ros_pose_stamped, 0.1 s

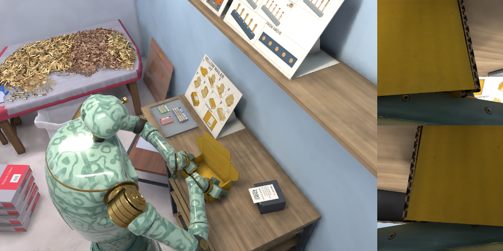R 517 -132 23, 67 -4 -75, -18 96 -21, 20. L 481 81 24, 60 28 -75, -17 96 22, 28. Base. Camera 21 -848 1346, 30 64 -71, 89 -46 -4
right_pose: {position: {x: 0.5175, y: -0.1317, z: 0.0226}, orientation: {x: -0.122, y: 0.926, z: -0.067, w: 0.350}}
right_gripper: {position: 0.0198}
left_pose: {position: {x: 0.4809, y: 0.0808, z: 0.0238}, orientation: {x: -0.042, y: 0.935, z: 0.134, w: 0.326}}
left_gripper: {position: 0.0281}
base: {forward: 0.0000, left: 0.0000, turn_left: 0.000}

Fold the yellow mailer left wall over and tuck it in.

right_pose: {position: {x: 0.5192, y: -0.1325, z: 0.0137}, orientation: {x: -0.122, y: 0.921, z: -0.072, w: 0.364}}
right_gripper: {position: 0.0171}
left_pose: {position: {x: 0.4820, y: 0.0855, z: 0.0111}, orientation: {x: -0.044, y: 0.928, z: 0.137, w: 0.344}}
left_gripper: {position: 0.0231}
base: {forward: -0.0001, left: 0.0000, turn_left: 0.000}
